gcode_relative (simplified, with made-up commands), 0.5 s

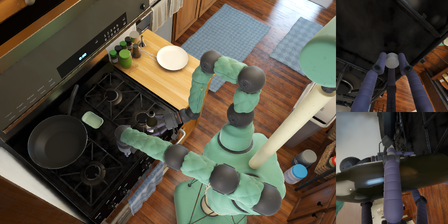R 427 -283 158, 96 17 -22, -10 -53 -84, 79. L 553 -217 37, 0 0 -100, -96 -29 0, 28. Camera 454 335 1485, -9 -47 -88, -99 13 3

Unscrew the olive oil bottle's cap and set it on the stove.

T1 G91 G1 X0.0 Y0.0 Z0.0 A0.0 B0.0 C0.0 S69.9
T2 G91 G1 X0.0 Y0.6 Z-19.5 A0.1 B0.1 C0.0 S51.1
